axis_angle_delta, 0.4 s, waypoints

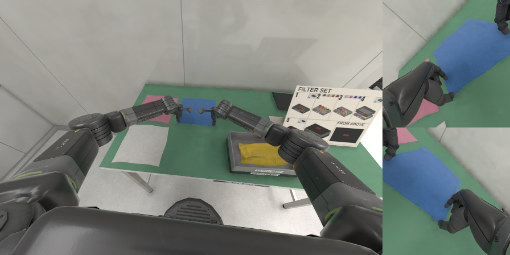R 604 -73 25, -1 0 -100, 100 9 -1, 23, tips 15 20 124, 15 73 125, 6 43 74, -10 40 66, -21 39 60. L 605 138 26, -1 0 -100, -100 9 1, 23, tips 15 -20 124, 15 -73 125, 6 -43 75, -10 -40 66, -22 -40 59. Base. Head 6 52. Camera 70 8 631, 61 6 -79, 10 -99 0

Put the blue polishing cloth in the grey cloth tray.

right position: 0.3 0.0 -1.2; rotation: -0.15 0.98 -0.11 0.2; gripper: 2.2; thumb: 0.0 0.1 0.0; index: -0.1 0.0 0.0; middle: 0.0 0.0 0.0; ring: 0.0 0.0 0.0; little: 0.0 0.1 -0.1
left position: 0.2 0.0 -1.3; rotation: -0.08 0.99 0.08 0.2; gripper: 2.3; thumb: 0.0 0.0 0.0; index: 0.0 -0.1 0.0; middle: 0.0 0.0 0.0; ring: 0.0 0.0 0.0; little: 0.0 0.0 0.0
base: 0.0 -0.1 0.0
head: 0.2 -0.1
